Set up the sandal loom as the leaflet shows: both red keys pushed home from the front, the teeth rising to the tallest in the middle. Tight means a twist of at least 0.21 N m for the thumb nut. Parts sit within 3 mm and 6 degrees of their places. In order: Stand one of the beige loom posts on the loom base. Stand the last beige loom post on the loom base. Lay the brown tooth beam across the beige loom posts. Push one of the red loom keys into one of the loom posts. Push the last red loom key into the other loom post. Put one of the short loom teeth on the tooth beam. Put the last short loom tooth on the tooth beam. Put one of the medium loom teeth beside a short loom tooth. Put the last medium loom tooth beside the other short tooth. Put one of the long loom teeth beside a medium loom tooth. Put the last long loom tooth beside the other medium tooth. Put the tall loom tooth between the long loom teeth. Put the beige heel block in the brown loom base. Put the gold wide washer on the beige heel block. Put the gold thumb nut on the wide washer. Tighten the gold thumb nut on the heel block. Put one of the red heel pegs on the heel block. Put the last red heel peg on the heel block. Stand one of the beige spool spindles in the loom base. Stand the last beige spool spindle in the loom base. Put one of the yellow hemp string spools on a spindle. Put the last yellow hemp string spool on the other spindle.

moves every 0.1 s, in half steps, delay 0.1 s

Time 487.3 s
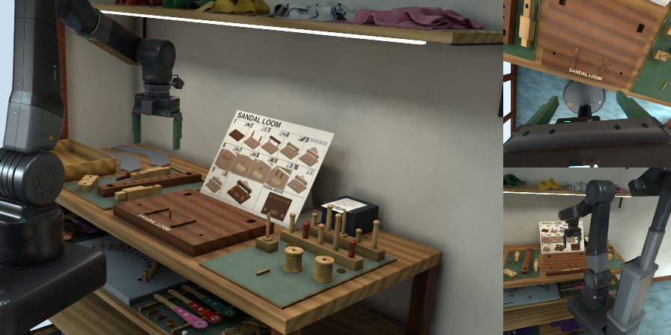C515 R444594644500600500590500456110e393488583

hold
B500503498
B500511494
R497500500 B499521487
B499532481
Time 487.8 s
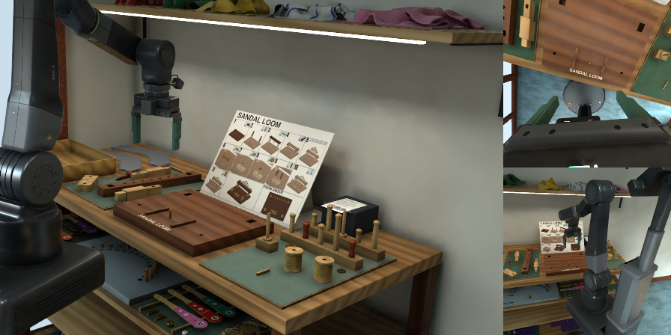C515 R442594644500600500589500455110e390488584

B499542475
B499551470
B500557466
B500562463
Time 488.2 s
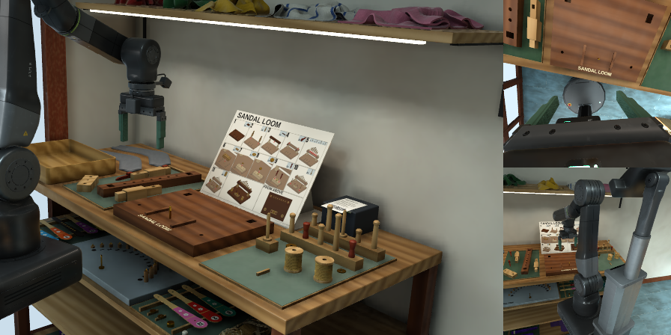C515 R432594647500600500586500448110e379488589

B500566461
B499568460
B500568460
B500566460
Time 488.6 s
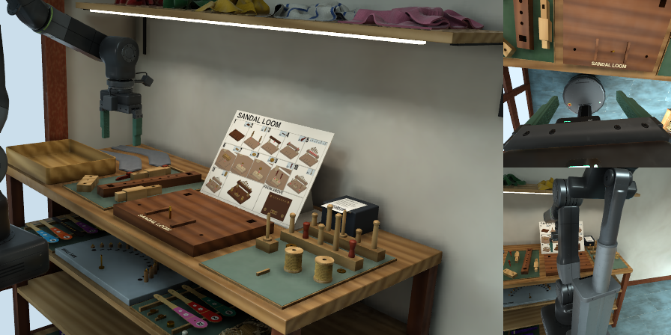C515 R417594653500600500579500439110e358488602

B500563462
B499557466
B499550470
B499542475
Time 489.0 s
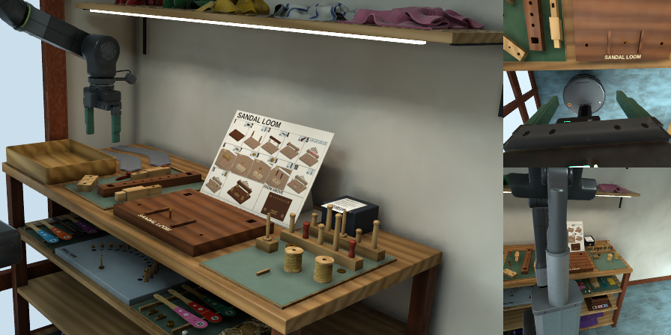C515 R404594661500600500572500430110e339488616

B500533481
B500523487
B500511493
hold
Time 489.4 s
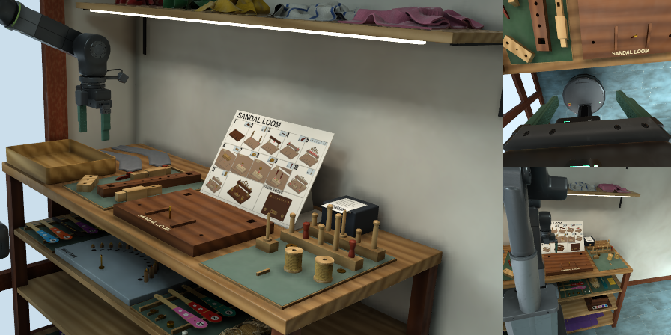C515 R398594665500600500568500427110e330488625

hold
hold
hold
hold
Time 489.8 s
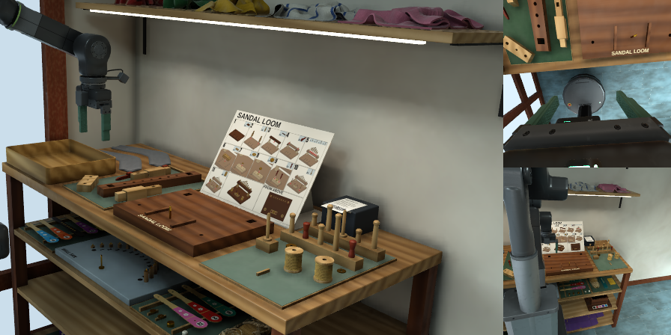C515 R398594664500600500568500427110e329488625

hold
R500500503500498500460
R506508522500486497460
R511518546501472496460
R517528568502456491500
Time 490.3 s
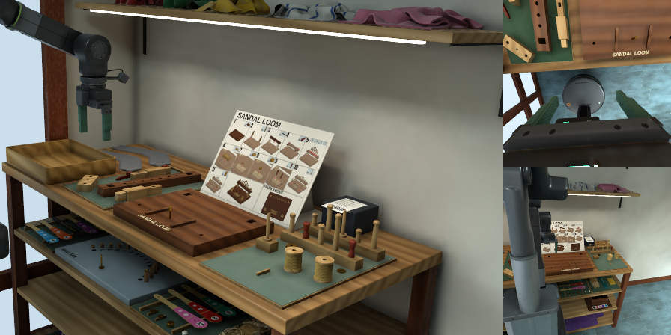C515 R399595666501600500571499430110e330488627

R520532580501442488461
R522532581501436488500
R521530576500436487500
R520528570500436487500
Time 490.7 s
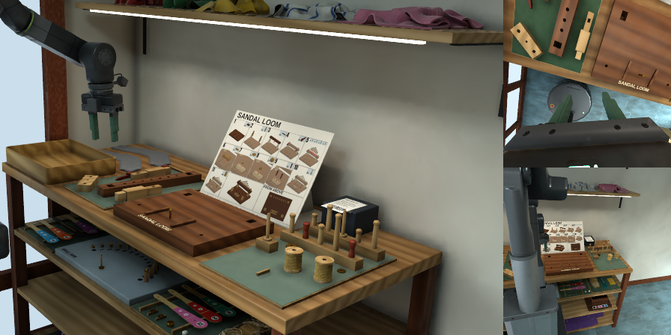C515 R403602682507600502592494462057e337491637

R519524569500436487500
R518524566498436486500
R517524565496436485500
R516524562495436486500
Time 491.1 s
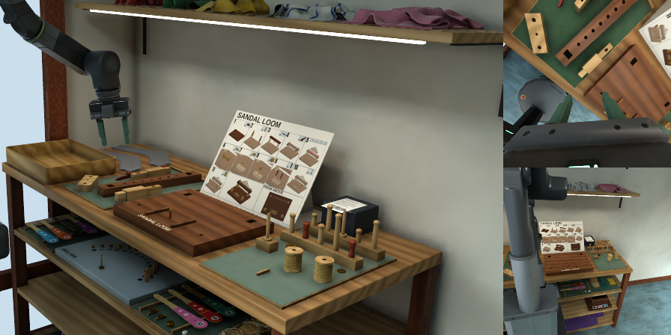C515 R408608699516599506597484515057e342496649

R515522561495438486500
R516522559496438485500
R516522559495436484500
R516522559493436482500
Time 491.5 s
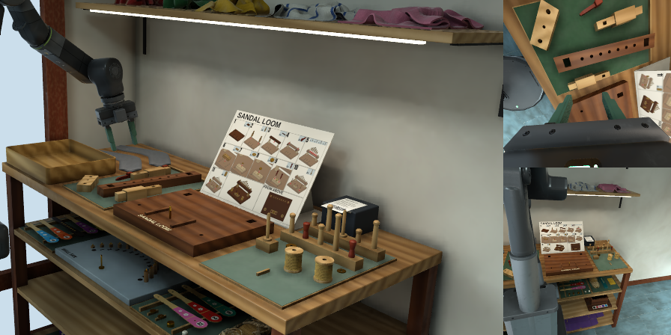C515 R411613711521597510581477553057e345499655

R516522559492438484500
R515520561492438484500
R515522561493438482500
R515522561492438481500
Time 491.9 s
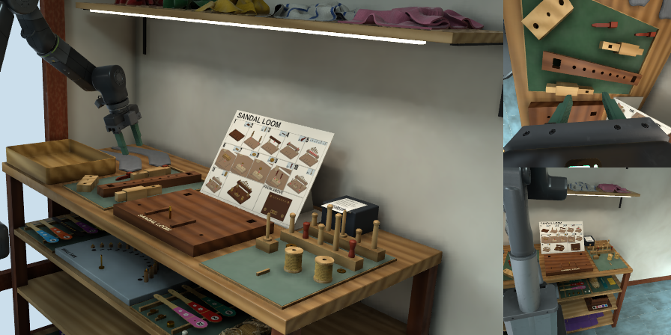C515 R414618724527595515545473585057e348504664

R516522562490438480500
R515522564490440480500
R515524566491440478500
R516526569491440478500
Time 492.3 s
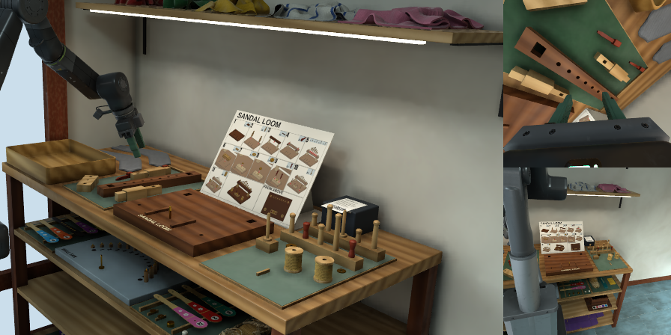C515 R417623738531592522498477597057e351510673

R518526573490440477500
R520528577490440477500
R520530580490442477500
R519526572492452481500
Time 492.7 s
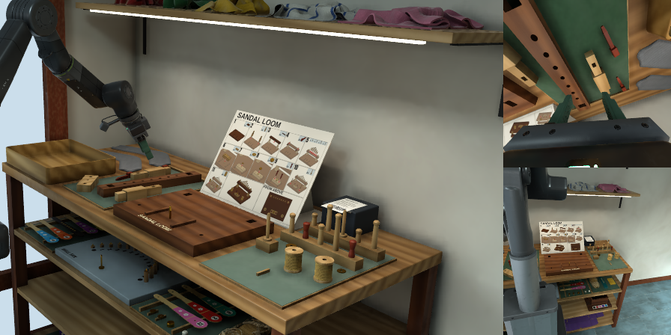C515 R421629754535589530453489588057e354519683

R514520558494464485500
R508514539499480492500
R504510525500492497500
R503504512
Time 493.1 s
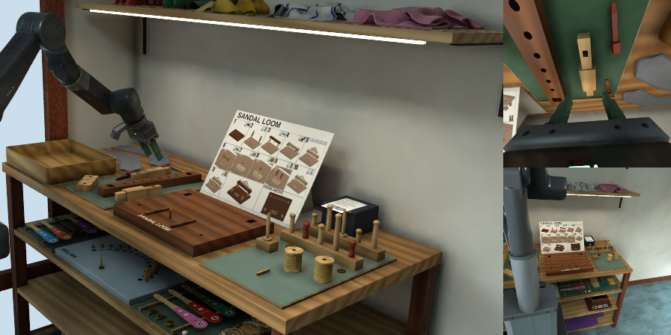C515 R424635768535587535430500572057e357528690

R500500503
hold
hold
hold
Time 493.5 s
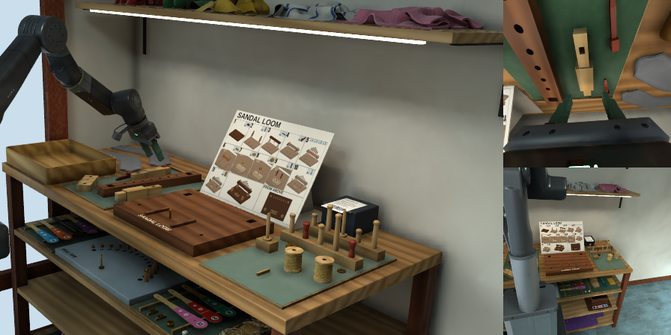C515 R425635769535587535430500571057e357530691

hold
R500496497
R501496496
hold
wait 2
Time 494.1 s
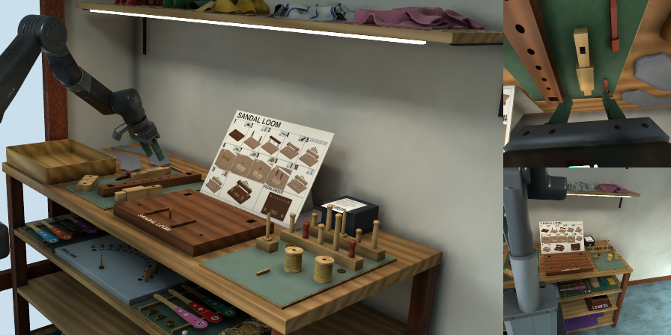C515 R425635769535587535430500571057e357529691

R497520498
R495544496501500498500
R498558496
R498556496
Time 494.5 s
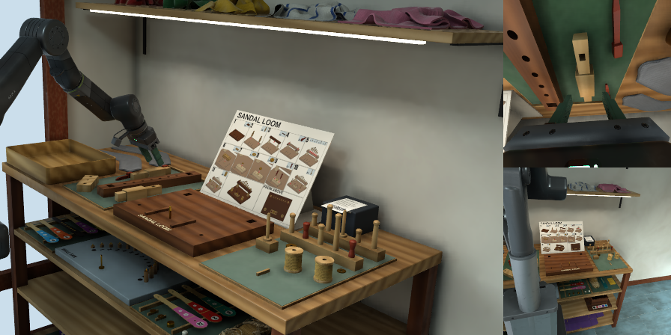C515 R424641769536587535430500571057e358532693

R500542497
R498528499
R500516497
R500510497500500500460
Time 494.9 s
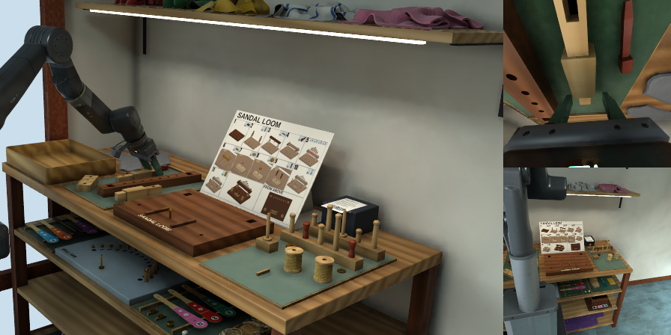C515 R424650769536587535430500571057e359537696

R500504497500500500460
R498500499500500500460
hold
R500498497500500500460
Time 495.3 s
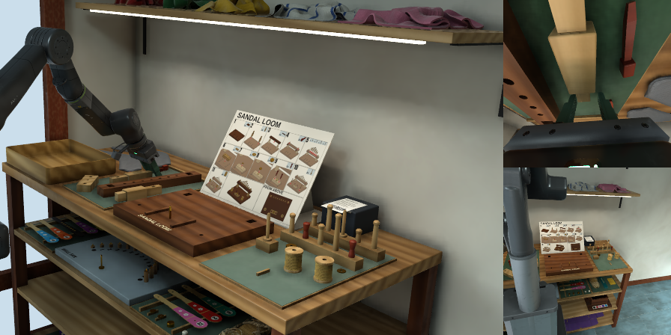C515 R424651769536587535430500571029e360538696

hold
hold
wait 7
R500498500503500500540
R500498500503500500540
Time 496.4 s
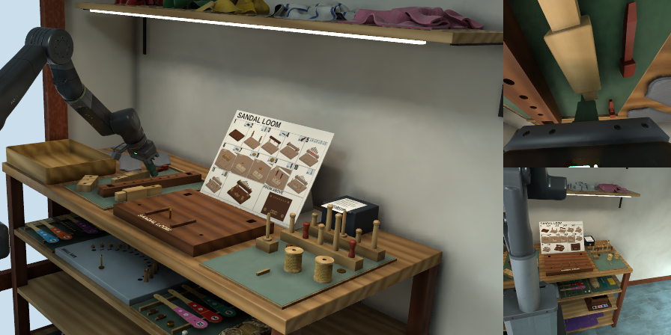C515 R424651769536587535430500571000e360538696

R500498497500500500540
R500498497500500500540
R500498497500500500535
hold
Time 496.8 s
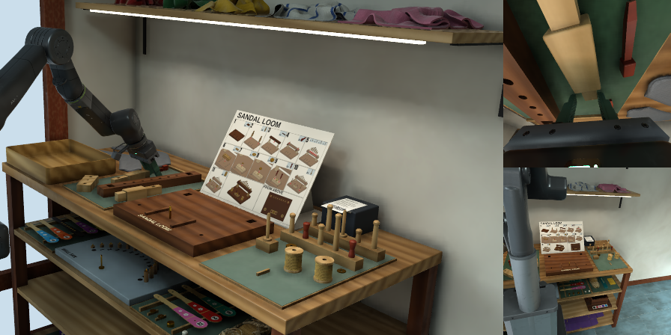C515 R424651769536586536430500571051e360538696

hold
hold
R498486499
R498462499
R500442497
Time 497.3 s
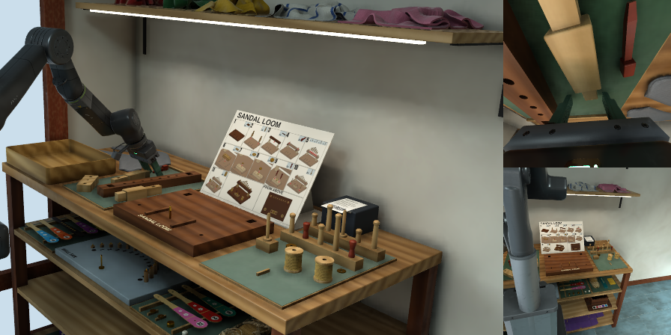C515 R424649769536586536430500571056e359536695

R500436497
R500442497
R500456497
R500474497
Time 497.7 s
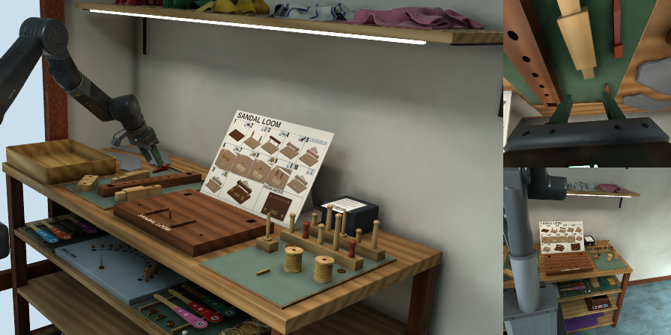C515 R424638769536586536430500571056e357530692

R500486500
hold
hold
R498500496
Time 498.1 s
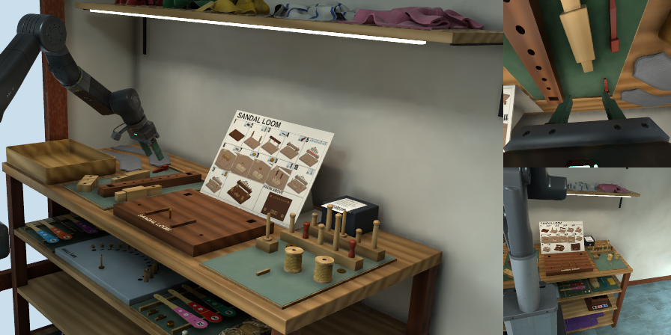C515 R424635769536586536430500571056e357529691

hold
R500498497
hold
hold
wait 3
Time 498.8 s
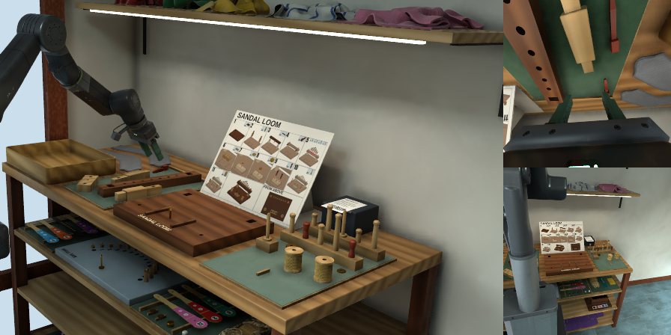C515 R424635769536586536430500571056e357529691

R485500484500496500500
R468504466500492500500
R450512447500488500500
R438522439500484500500
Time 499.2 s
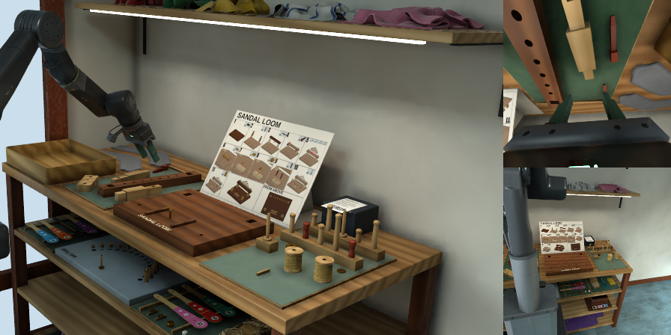C515 R420636764534586537427500568056e355526689

R446536445500484500500
R463546460499488502500
R481548478499494502500
R492542491
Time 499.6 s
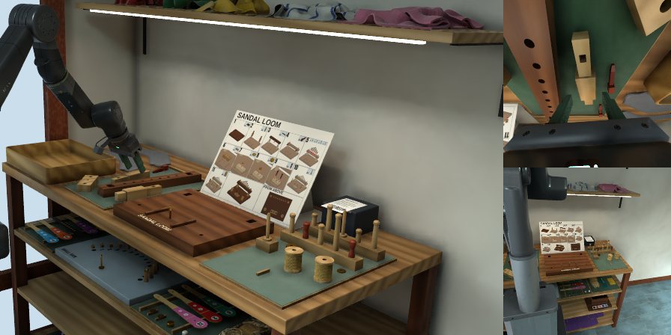C515 R410644754530587540421500561056e353522686

R497530498
R500520497
R500512497
R500508497500500500460
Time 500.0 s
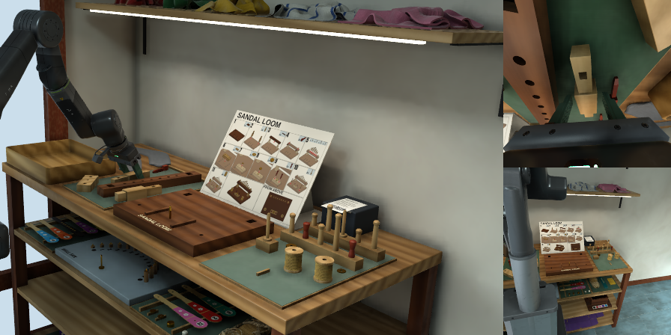C515 R410650754530587540420500561056e355526689

R498502499500500500460
R498500499500500500460
R498498499501500498460
hold
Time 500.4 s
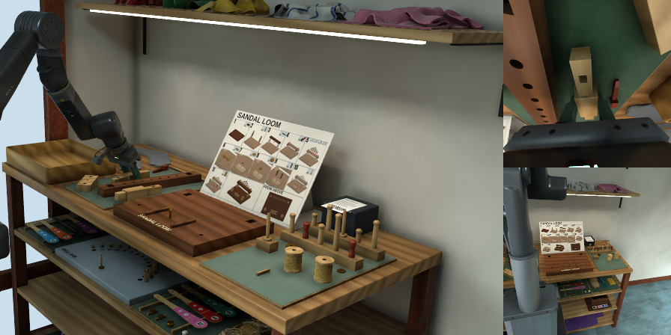C515 R410651754530587540420500561034e355527690

hold
hold
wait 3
R504478495502504501500
R508456489504510505500
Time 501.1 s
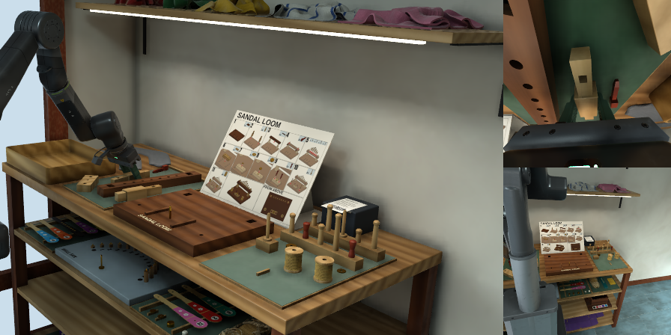C515 R410651754530587540420500561034e355527690

R528446469506524509500
R550450447509540514500
R565462429511550518500
R570474423514556521500
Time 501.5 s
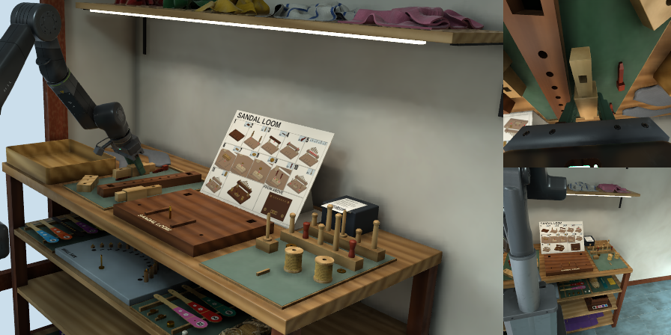C515 R416642748532587538432492573034e356520683

R569482424516558522500
R567488427517558520500
R564488431517556520500
R561488435519556522500
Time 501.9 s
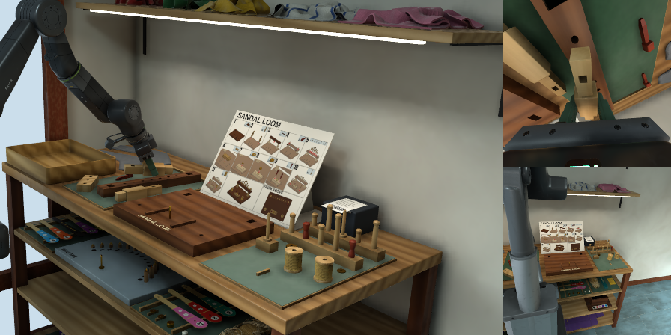C515 R431638733533588535471474592034e363517675

R558488439520556523500
R557490438522556521500
R555490439522554521500
R554488441523554522500
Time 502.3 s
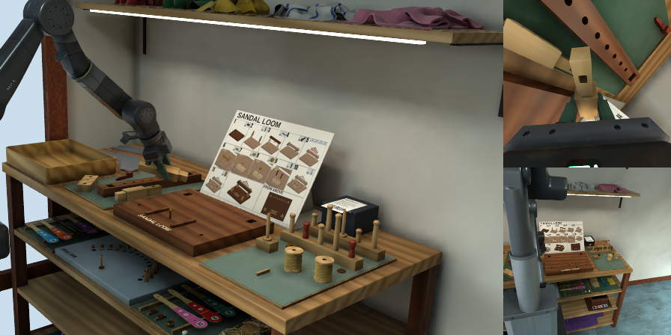C515 R444636719533588535515459590034e370516667

R555488444526554522500
R554488445527554520500
R554490445527552520500
R554490445529552522500
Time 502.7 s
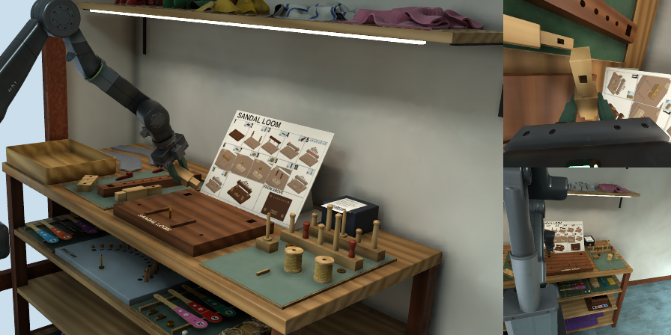C515 R456634707533586538555450566034e376516659

R555488444532552521500
R555486444533550520500
R555486444534550518500
R556488442534550518500
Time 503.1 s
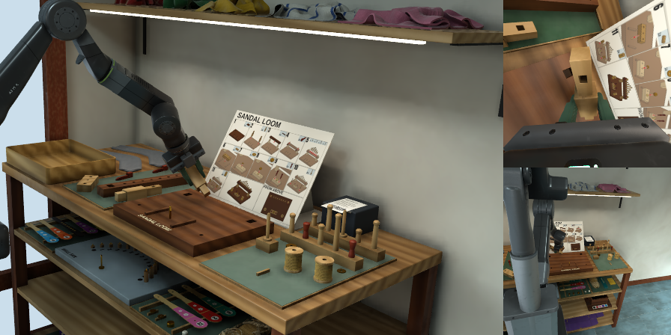C515 R468632696535582544582450528034e383517651

R559486442537548518500
R559486442540546517500
R563484439541546516500
R565484436542546514500
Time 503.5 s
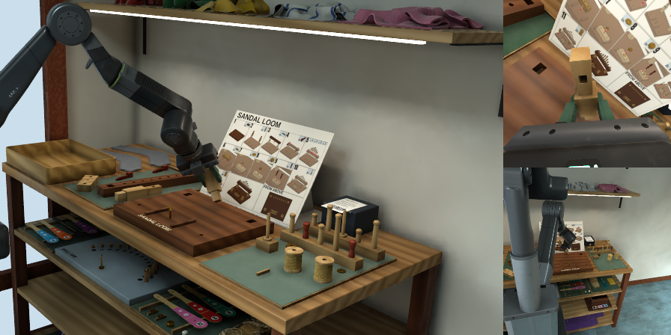C515 R481629683542575552591461483034e390519641

R569484431543544512500
R571484428544542511500
R575490426542540507500
R570500430538536506500
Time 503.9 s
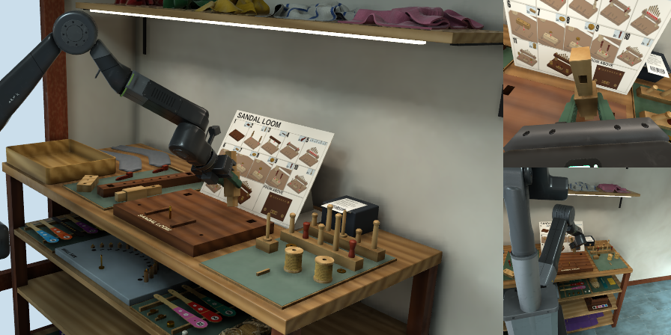C515 R496626669553562558581482445034e397524630

R552510447529526504500
R531516466519516502500
R513518482510508500500
R503514492
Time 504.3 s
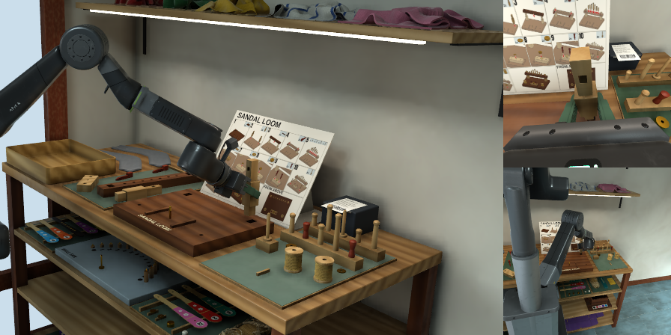C515 R509629658563551559569499427034e404531622

R500506497
hold
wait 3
R496498502
R495498504
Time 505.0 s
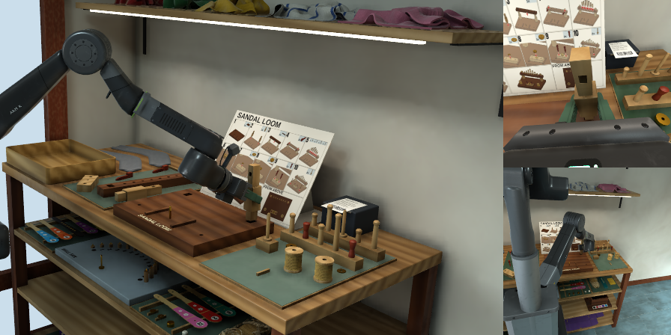C515 R509631657564550559568500426034e406533621

hold
hold
hold
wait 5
R499494504492500507500
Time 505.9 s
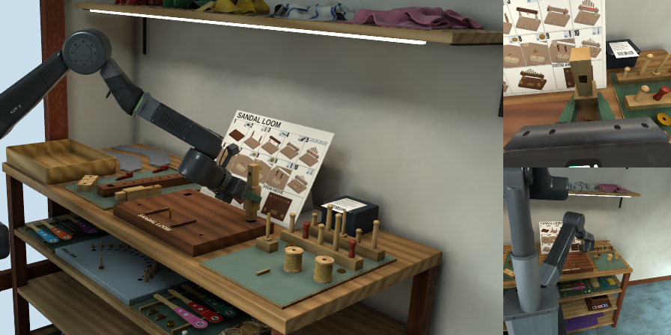C515 R509631657564550559568500427034e406533621

R502492507485500516500
R504492508484500518500
R505496506485502514500
R502500504487502510500
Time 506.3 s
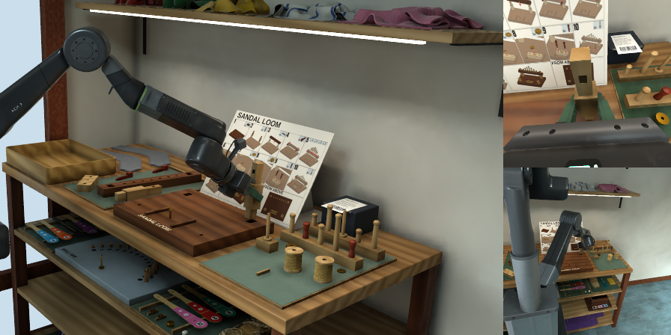C515 R510630658557562554568501427034e405532625

R499504502491502508500
hold
hold
R497498500
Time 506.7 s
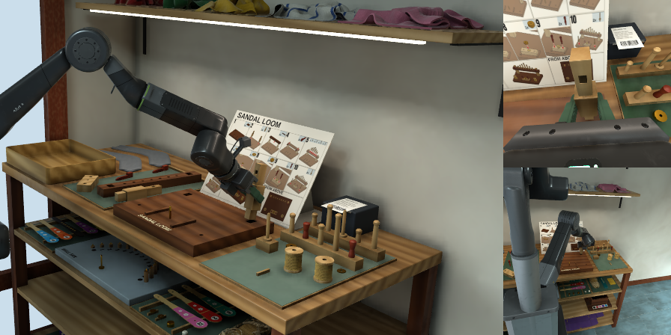C515 R511631658555567550567500426034e405533628

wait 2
R497502500500498500500
R497506500
R497506500
R499506502
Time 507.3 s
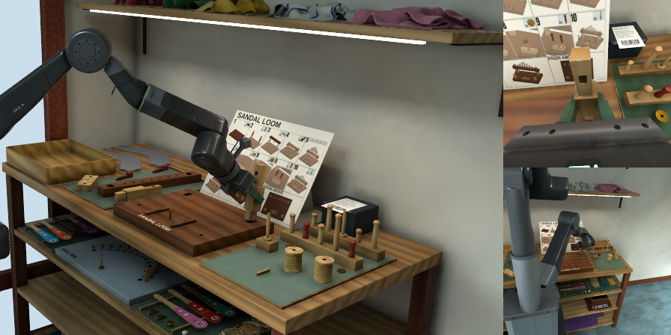C515 R511632658554567550568500427034e405533628

R498504503505498494500
R499500504511498488500
R496498499511500488500
R494498495510500490500
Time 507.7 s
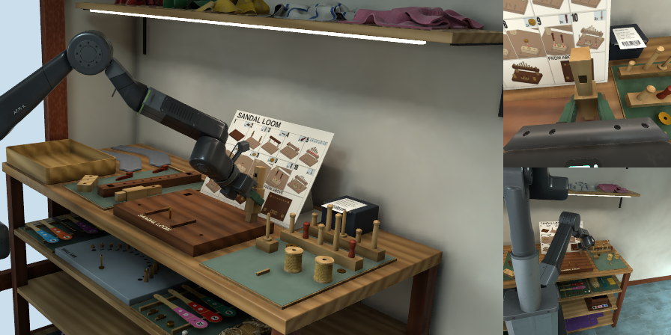C515 R511633659557563553568500427034e406534627

R491498496510500490500
R491498496509500492500
R491498496509500492500
R492500494509500492500
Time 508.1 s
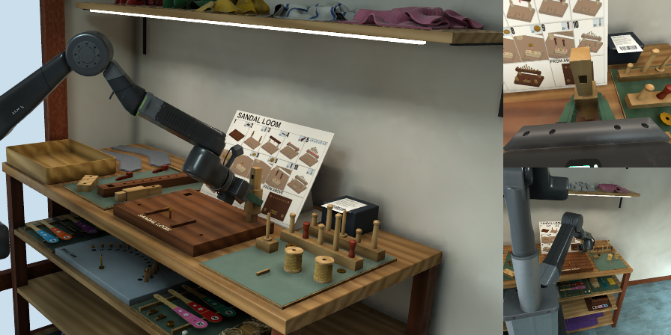C515 R510634658561555557568500427034e406534623

R492502497
R494504498
R496506499
R496508499
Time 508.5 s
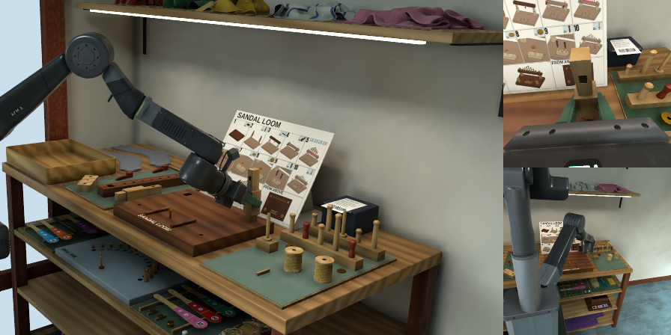C515 R509634658564550559568500427034e407535621

R496508499
R494510498
R494512498
R496512499
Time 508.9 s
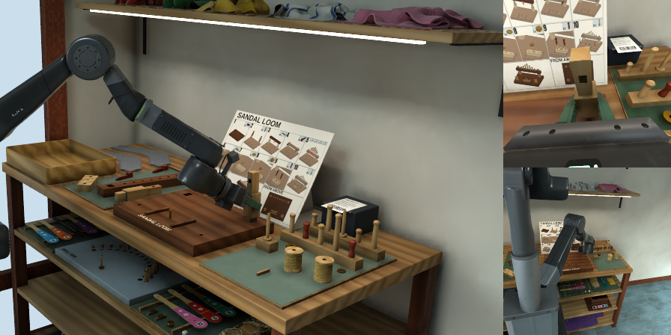C515 R509636658564550559568500427034e408537621

R496512499
R496510499
R494510498
R494510498
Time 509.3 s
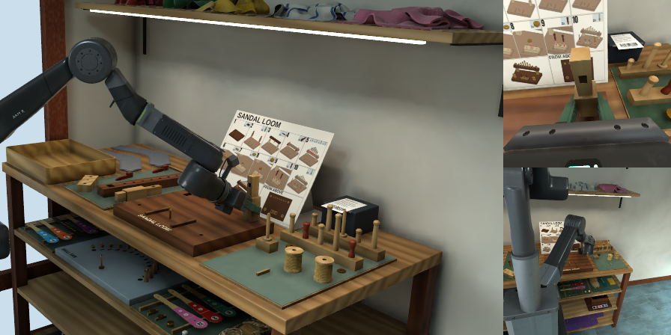C515 R509639657564550559568500427034e409538621

hold
hold
R497498500500500500500
hold
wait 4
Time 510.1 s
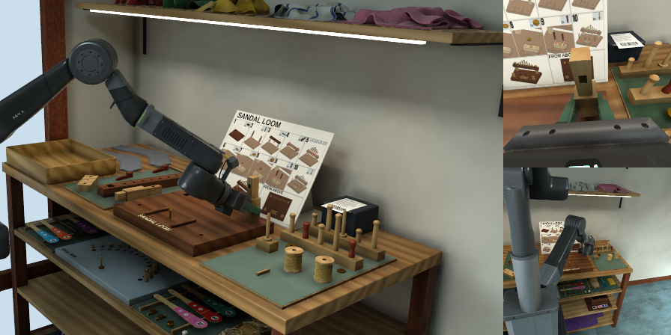C515 R509640657564550559568500427034e409539621

hold
hold
R497498500500500500519
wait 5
R495494496
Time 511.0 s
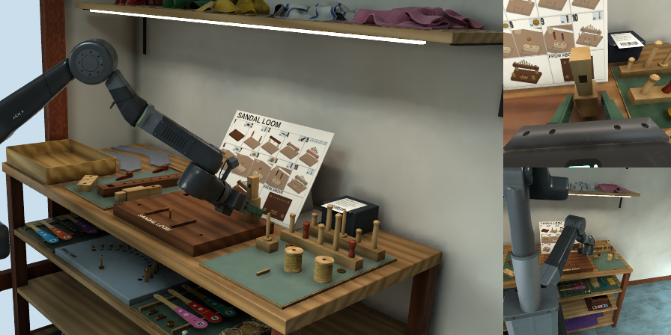C515 R509640658564550559568500427053e409539621

R482488484
R466482472499500502500
R458474469
R454472475495500504500
